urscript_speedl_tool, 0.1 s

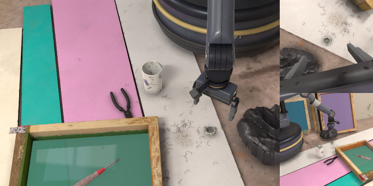R 159 972 762, 0 100 1, -82 -1 57, 110. Camera 1116, -5 76 65, 100 7 0

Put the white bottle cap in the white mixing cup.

speedl(in_tool([0.006, -0.026, 0.153, 0.00, 0.00, 0.00]), a=5)
rq_move(13)
